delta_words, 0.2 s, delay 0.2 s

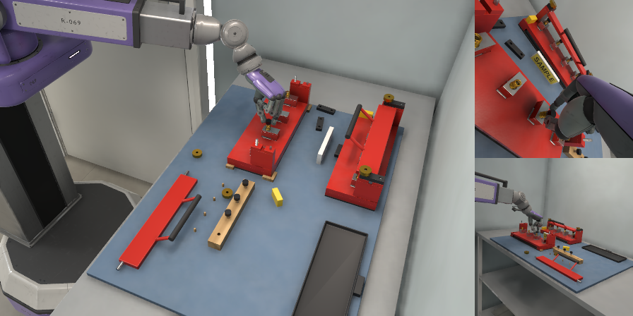R 80 723 898, -11 96 -28, 92 -1 -39, 0, tips 15 39 122, 16 65 122, 7 34 77, -8 30 70, -17 31 63. Base. Camera 820, 0 69 72, 100 0 0

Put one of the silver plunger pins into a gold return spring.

R down 5 away 1 tipaway 0 open 1t501503499i500496500m500500500r500500499l500500500
